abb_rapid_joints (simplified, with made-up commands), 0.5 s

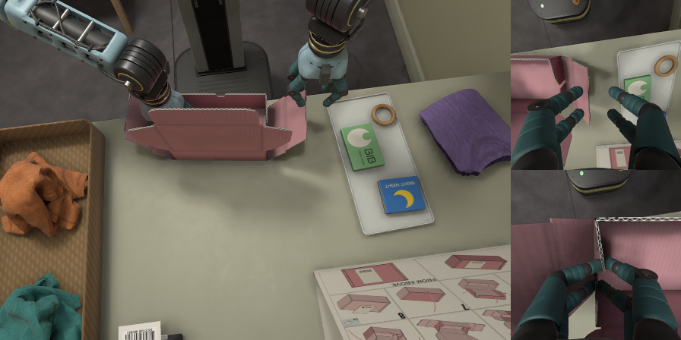R joints 84 26 -103 85 86 -73 -22, 499 -90 824, 1 1 -100, 13 99 1, 0, tips 18 3 124, 19 16 130, -19 7 127, -19 -6 127. L joints 96 47 -100 95 91 -81 -51, 519 216 927, 6 -1 -100, 13 99 -1, 34, tips 19 25 131, 19 -25 131, -19 -25 131, -19 25 131. Torso joints 673. Base. Camera 865 67 1507, -33 2 -94, 12 99 -2
T_ROB_R: MoveAbsJ [84.3,26.3,-103.0,85.5,85.8,-73.3,-22.1], v10, fine, tool0;
T_ROB_R: g_MoveTo 0.0;
T_ROB_R: Set_thumb [18.0,2.7,123.8];
T_ROB_R: Set_index [18.6,15.7,129.9];
T_ROB_R: Set_middle [-18.6,7.4,127.4];
T_ROB_R: Set_ring [-18.6,-6.5,126.9];
T_ROB_L: MoveAbsJ [96.1,47.5,-100.3,94.9,91.5,-80.8,-50.6], v10, fine, tool0;
T_ROB_L: g_MoveTo 33.9;
T_ROB_L: Set_thumb [18.7,24.9,131.0];
T_ROB_L: Set_index [18.6,-25.3,131.3];
T_ROB_L: Set_middle [-18.6,-25.3,131.0];
T_ROB_L: Set_ring [-18.6,25.2,130.9];
Set_torso [673.4];
Set_base [0.0,0.0,0.0];

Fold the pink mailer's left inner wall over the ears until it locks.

T_ROB_R: MoveAbsJ [83.9,25.7,-103.4,84.6,85.7,-73.2,-22.3], v10, fine, tool0;
T_ROB_R: Set_thumb [18.5,16.5,113.3];
T_ROB_R: Set_index [18.6,-1.7,123.6];
T_ROB_R: Set_middle [-18.6,-4.1,122.4];
T_ROB_R: Set_ring [-18.6,4.3,121.6];
T_ROB_L: MoveAbsJ [97.2,50.6,-102.3,93.2,92.1,-80.1,-55.4], v80, fine, tool0;
T_ROB_L: Set_thumb [18.7,24.6,131.0];
T_ROB_L: Set_index [18.6,-25.1,130.5];
T_ROB_L: Set_middle [-18.6,-26.0,130.9];
T_ROB_L: Set_ring [-18.6,25.2,130.8];
